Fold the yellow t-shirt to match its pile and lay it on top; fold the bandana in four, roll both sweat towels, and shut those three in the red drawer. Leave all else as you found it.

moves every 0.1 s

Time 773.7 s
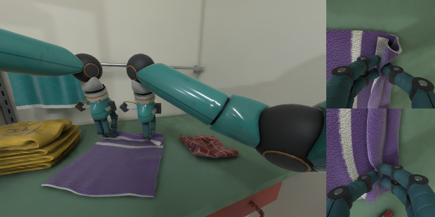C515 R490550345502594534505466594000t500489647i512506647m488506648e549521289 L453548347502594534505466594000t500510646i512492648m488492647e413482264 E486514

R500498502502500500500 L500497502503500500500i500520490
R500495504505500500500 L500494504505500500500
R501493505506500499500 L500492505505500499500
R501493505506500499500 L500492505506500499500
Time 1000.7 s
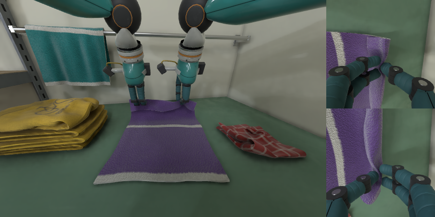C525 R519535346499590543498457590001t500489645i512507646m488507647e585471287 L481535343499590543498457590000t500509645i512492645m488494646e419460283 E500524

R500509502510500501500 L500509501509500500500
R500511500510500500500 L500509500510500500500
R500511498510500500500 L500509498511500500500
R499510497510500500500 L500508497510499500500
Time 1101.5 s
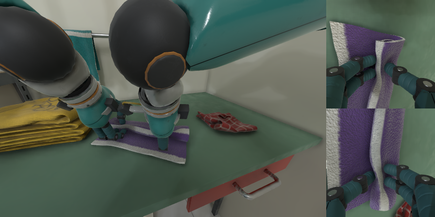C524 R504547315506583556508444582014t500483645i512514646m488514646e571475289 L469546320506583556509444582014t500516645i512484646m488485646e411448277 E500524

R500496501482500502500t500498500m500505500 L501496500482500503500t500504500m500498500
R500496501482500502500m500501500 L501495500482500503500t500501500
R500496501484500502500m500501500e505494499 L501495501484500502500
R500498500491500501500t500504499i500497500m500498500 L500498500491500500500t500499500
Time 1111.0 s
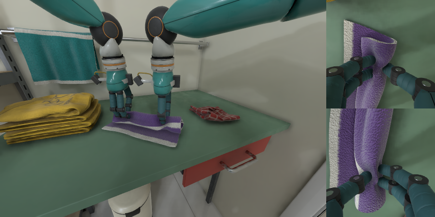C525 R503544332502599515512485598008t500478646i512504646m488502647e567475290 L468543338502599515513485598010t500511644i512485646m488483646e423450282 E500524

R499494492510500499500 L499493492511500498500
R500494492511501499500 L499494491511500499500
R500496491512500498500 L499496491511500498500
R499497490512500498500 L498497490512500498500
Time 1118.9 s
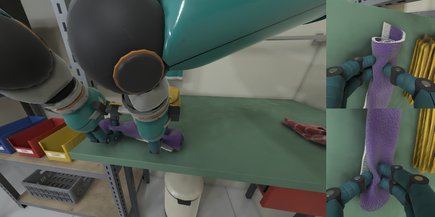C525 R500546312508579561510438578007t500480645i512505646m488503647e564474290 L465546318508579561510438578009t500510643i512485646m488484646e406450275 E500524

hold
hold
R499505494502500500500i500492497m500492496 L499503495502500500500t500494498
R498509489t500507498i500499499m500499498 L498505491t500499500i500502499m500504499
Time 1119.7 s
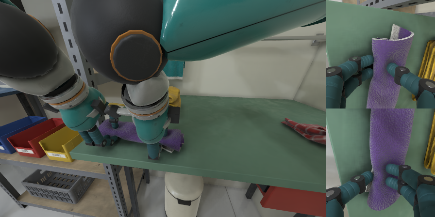C524 R500548308507587549511450586021t500480645i512518646m488517646e566475290 L465547315506587549512451586021t500519645i512481647m488481647e408445275 E500524

R500496500482500503500i500506500 L501495500483500503500t500505500i500499500m500499500
R500495500484500502500m500505500e508495499 L501495501484500502500e512487500
R500497500489500502500i500502501m500501501e504496500 L501497500488500501500t500501500e503498501
R499499501494500501500m500498501 L500500499493500501500t500499500
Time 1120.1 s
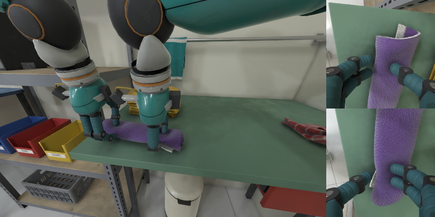C525 R500546308504596528513471595028t500479645i512523646m488524646e570473289 L465545314504596528513471595027t500524645i512480647m488480647e413439274 E500524

R500502500497500500500i500499500m500497500 Lt500498500
Ri500499500m500497500 Lt500498500
Ri500498501m500497500 Lt500498500
Ri500498501m500497500 L500501500
Ri500497500
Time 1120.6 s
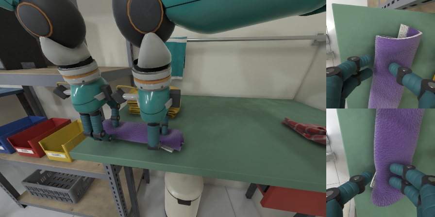C525 R500546308504597526513474596025t500479645i512522647m488520647e570474289 L465545314503597526513474596024t500521645i512480647m488480647e413439275 E500524

hold
hold
Ri500498500
hold
Ri500498500
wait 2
R499494497t500492500i500508499m500509499 L499493497t500509500i500492500m500491500
R499487495t500483500i500519499m500520499 L499486495t500520500i500483500m500483500
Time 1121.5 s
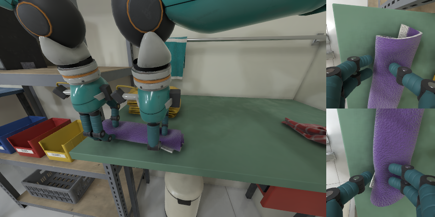C525 R500545307504597526513474596028t500477645i512522647m488521646e570473289 L465544313503597526513474596028t500523645i512479647m488478647e413438274 E500524

R499482497t500477500i500530498m500527499 L499482497t500526500i500476500m500476500
R500482500t500474500i500528499m500527500 L500482500t500525500i500473500m500474500
R501483503t500478500i500521500m500522500 L501483503t500520500i500477500m500477500
R501484505 L501484505m500485499
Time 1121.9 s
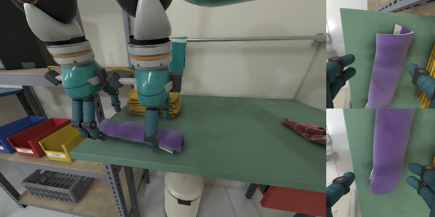C525 R500538307504597526513474596088t500448646i512553646m488552647e571469289 L465536313503597526513474596087t500553646i512449647m488449648e411434271 E500524

R501490505498501500500m500506500 L501490506498500500500
R501496505496501501500 L501496505496501501500
R501500504496501501500t500499500 L501500505496502501500
R501500504496502501500 L501500505496502501500
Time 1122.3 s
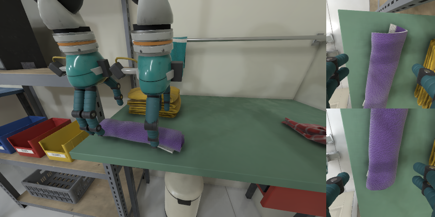C525 R500535309503598522514478597099t500442646i512558646m488558646e572468289 L465534315503598522515478597099t500559646i512443647m488442647e411434271 E500524

R501500503495502501500 L501501504495502501500
R501501504495502501500 L502501505495502501500
R502501504496502501500 L502501506496502501500
R501501504496502501500 L502501506496502501500
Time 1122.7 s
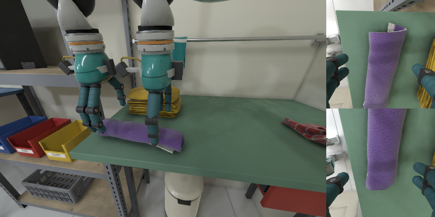C525 R501535310502599515518485597100t500441646i512558646m488558646e572469289 L466534317502599514518485597099t500559646i512443647m488442647e413436273 E500524

R501501505495502501500 L502501506495502501500
R501502505495501501500 L502502506495501501500
R502502505496501501500 L502503506496501501500
R502502505496502500500 L502502507496502501500
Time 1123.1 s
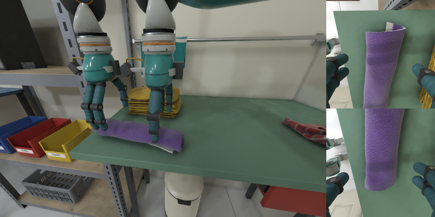C525 R501536312501600508520492598100t500441646i512558646m488558646e573471289 L467535320501600507520493598099t500559646i512443647m488442647e415439276 E500524

R502503506495502500500 L502502507496502501500
R501503505495502501500 L502504507496502501500
R501502503 L501503504497501500500
hold
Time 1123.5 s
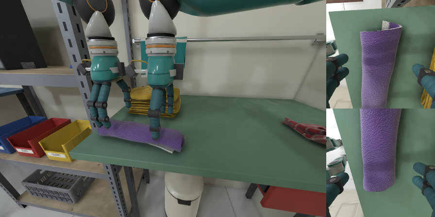C525 R502537314500600501523499597100t500441646i512558646m488558646e572472289 L467536322500600501523499597099t500559646i512443647m488442647e418443278 E500524

hold
L500500500
hold
hold
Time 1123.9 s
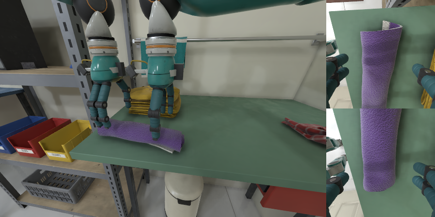C525 R502537314500600502523498597100t500441646i512558646m488558646e572472289 L467536322501600501523499597099t500559646i512443647m488442647e418443278 E500524

R501500501
R500499501
hold
hold
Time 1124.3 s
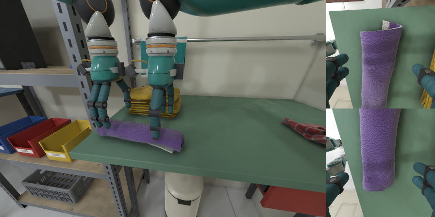C525 R502537314500600502523498597100t500441646i512558646m488558646e572472289 L467536322501600501523499597099t500559646i512443647m488442647e418443278 E500524

hold
R500509499499500500500 L500508500499500501500
R500517499498500501500 L499517499498500501500e506508505
R500521499497500501500 L499522499497500501500e506511506
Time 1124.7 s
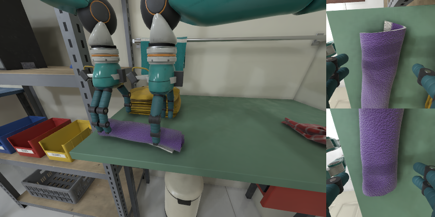C525 R502541314500600500523501597100t500441646i512558646m488558646e572474289 L467541322499600499523501597099t500559646i512443647m488442647e419445279 E500524

R500520500497500501500e497509499 L501520500498500500500e505512505
R499520499 L500520499498500500500e505513505
R499518499499500500500 L500518499498500500500
R500513499 L500513499
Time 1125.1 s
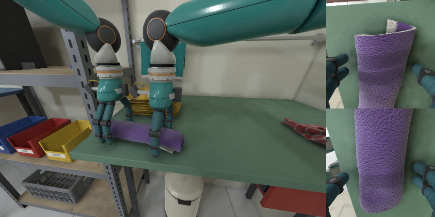C524 R502550313499600496523504597100t500441646i512558646m488558646e571479289 L467549322499600496523504597099t500559646i512443647m488442647e421451282 E500524

hold
L500499500
hold
hold
hold
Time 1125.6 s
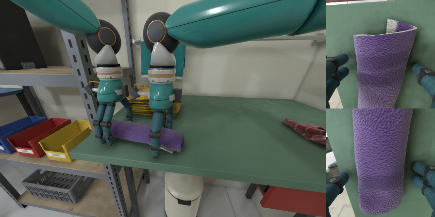C525 R502550314499600497523503597100t500441646i512558646m488558646e571479289 L467549322499600496522504597099t500559646i512443647m488442647e421451282 E500524

Rt500509500i500491500m500491500 Lt500490500i500507500m500509500
R500500500499500500500t500512500i500488500m500488500 Lt500487500i500511500m500512500
Ri500488500m500488500 Li500511500m500512500
Rt500506500i500488500m500488500 Li500511500m500512500
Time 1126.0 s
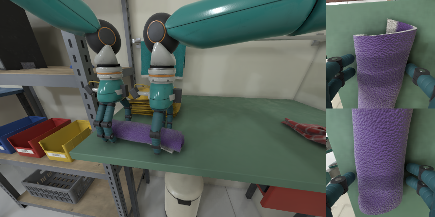C525 R502550314499600496523504597077t500452646i512546646m488546646e570480289 L467549322499600496522504597076t500547646i512453647m488454647e421451282 E500524

Rt500504500i500488500m500488500 Lt500497500i500511500m500512500
Rt500504500i500488500m500488500 Lt500496500i500512500m500512500
Rt500507500i500488500m500488500 Lt500494500i500512500m500512500
Rt500508500i500495500m500495500 Lt500492500i500506500m500505500
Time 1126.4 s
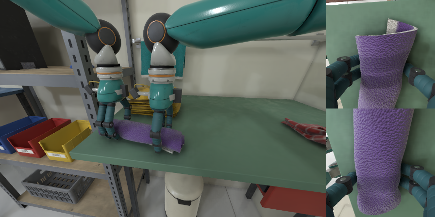C525 R502550314499600496523504597057t500458646i512532647m488532647e570480289 L467549322499600496522504597057t500542646i512467647m488468647e421451282 E500524

Rt500511500i500495500m500495500 Lt500489500i500506500m500505500
Ri500499500m500499500 Lt500489500m500504500
Rt500503499i500495499m500495499 Lt500497499i500506499m500505499
Rt500507498i500491498m500490498 Lt500493498i500510498m500510498
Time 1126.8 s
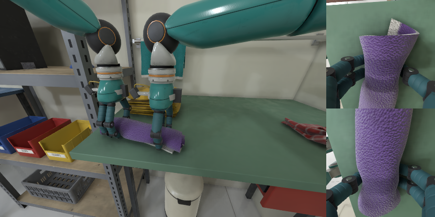C525 R502550314499600496523504597045t500467645i512528646m488529646e570480289 L467549322499600496522504597043t500532646i512472647m488473646e421451282 E500524

Rt500509498i500488498m500488498 Lt500491497i500512497m500511498
Rt500509498 Lt500492498i500509498
Rt500507499i500493499m500493499 Lt500496500i500505500m500505500
Rt500503500i500496500m500496500 Lt500499501
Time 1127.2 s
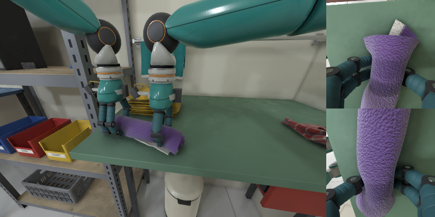C525 R502550314499600496523504597025t500476643i512518645m488518645e570480289 L467549322499600496522504597026t500525644i512481645m488482645e421451282 E500524

R500500499t500500501i500498501m500498501 L500500499t500501501i500501501m500501501
Rt500499501
Rt500499501
hold
Rt500499500 Lt500501501
R500500499t500499500 Li500500501m500500501
Ri500500501m500500501 L499500499
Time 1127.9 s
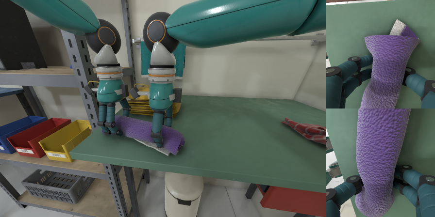C525 R502550313499600496523504597027t500474645i512517646m488518646e571479289 L467549321499600496522504597028t500527645i512481646m488482646e421451282 E500524

hold
Li500501500
Lt500499500
L500500500499500501500
R500500499
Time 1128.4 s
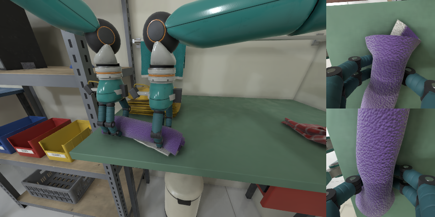C525 R502550313499600496523504597028t500473645i512518647m488519647e571479289 L467549321499600496522505597028t500527646i512481647m488482647e421451282 E500524

L500501499i500501500
R500500500499500501500
R500500500
L500500500m500501500
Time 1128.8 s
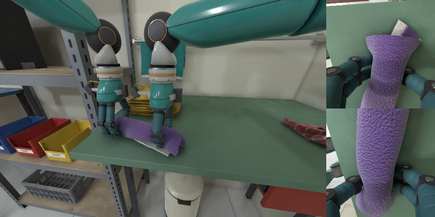C525 R502550313499600495523505597028t500473645i512518647m488519647e571480289 L467549321499600495522505597028t500527646i512482647m488482647e421451282 E500524

R499500499
L500500499
Li500501500
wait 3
Rt500498501i500502500m500502500 Lt500501500i500498500m500498500
Rt500490501i500513501m500513501 Lt500509501i500487501m500487501
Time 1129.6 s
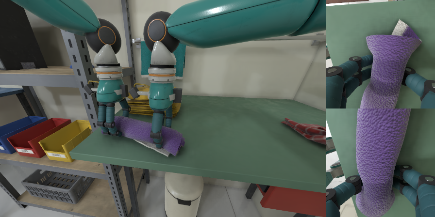C525 R501550313498600495523505597029t500473645i512518647m488519647e571480289 L467549321499600495522505597028t500527646i512482647m488482647e421451282 E500524

Rt500481500i500525500m500525500 Lt500518500i500475500m500475500
Rt500481500i500525500m500525500 Lt500519500i500475500m500475500
Ri500518499m500518499 Li500481499m500481499
hold
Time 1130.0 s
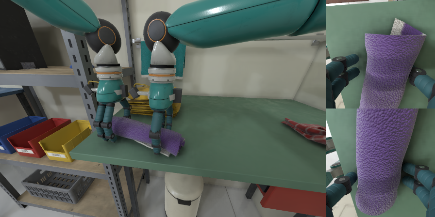C525 R501550313498600495523505597074t500453646i512544647m488544647e571480289 L467549321499600495522505597073t500546646i512456647m488456647e421451282 E500524

Li500496499
hold
hold
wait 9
R500495500 L500492500
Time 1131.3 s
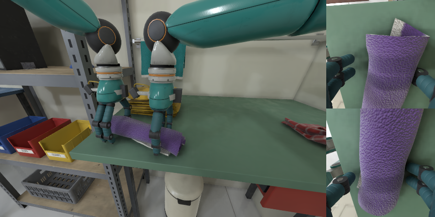C525 R501550313498600495523505597079t500451646i512547647m488548647e571480289 L467549321499600495522505597079t500548646i512452646m488452647e421451282 E500524

R501486500 L500478500
R501476500 L500469500
R500470500 L500469500e497482493
R500469499501499499500 L499473500e498484494
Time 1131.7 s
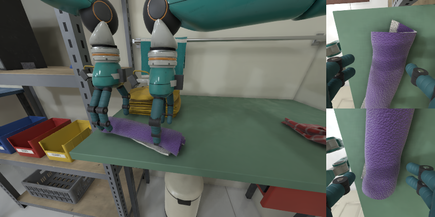C524 R502541313498600495523505597079t500451646i512547647m488548647e572475289 L467538321499600495522505597079t500548646i512452646m488452647e419445279 E500524

R500469500502499499500 L500476500501500500500e497486494
R500478500502499499500 L500484500e497491496
R500489500 Le499496498
R500498500501500500500
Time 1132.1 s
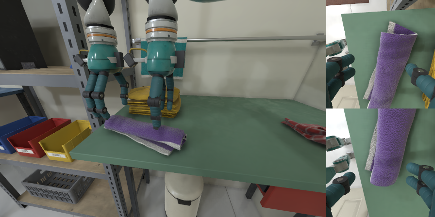C524 R502531313499600498521502598079t500451646i512547647m488548647e572469289 L467531321499600496523504597079t500548646i512452646m488452647e418441278 E500524

hold
L500500500
R500494503503499499500 L500497500502500499500
R501483507509498498500 L500492500505499498500
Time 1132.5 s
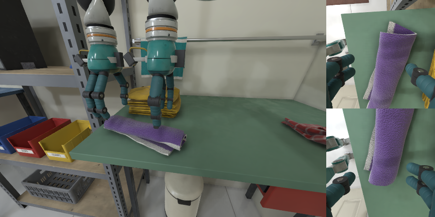C525 R502530313500600500521500598079t500451646i512547647m488548647e572468289 L467530321499600497522503597079t500548646i512452646m488452647e418440277 E500524

R502475512513497498500 L501489499507499498500
R503474516513496498500 L501489499507499499500
R504475519512496498500 L502490500507499499500
R504476521511497498500 L502492500506499498500
